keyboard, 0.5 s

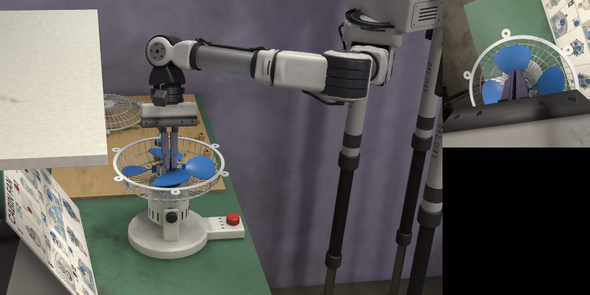R -76 725 1316, 7 92 -39, -99 1 -14, 3. Base. Camera 930, 2 46 89, 100 -4 0

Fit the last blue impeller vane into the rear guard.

> d1 f10 q1 x3
